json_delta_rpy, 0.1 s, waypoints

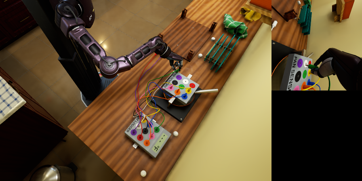R 635 -232 207, 29 -52 -80, 94 33 12, 2, tips 13 30 105, 13 50 106, 5 37 55, -8 34 49, -18 35 45. Base. Camera 476 -764 942, -7 46 -89, 99 12 -2

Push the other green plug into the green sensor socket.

{"arm": {"position": {"x": 27.6, "y": -44.2, "z": -9.3}, "rotation": {"roll": -13.1, "pitch": 1.2, "yaw": 6.8}, "grip": 0.00, "thumb": {"thumb_x": 0.7, "thumb_y": 8.2, "thumb_z": -2.6}, "index": {"index_x": 1.6, "index_y": -8.4, "index_z": -2.6}, "middle": {"middle_x": -0.1, "middle_y": -1.1, "middle_z": 1.2}, "ring": {"ring_x": -0.1, "ring_y": -0.9, "ring_z": 0.8}, "little": {"little_x": 0.2, "little_y": 0.0, "little_z": 0.1}}, "base": {"forward": 0.1, "left": 0.0, "turn_left": 0.0}}
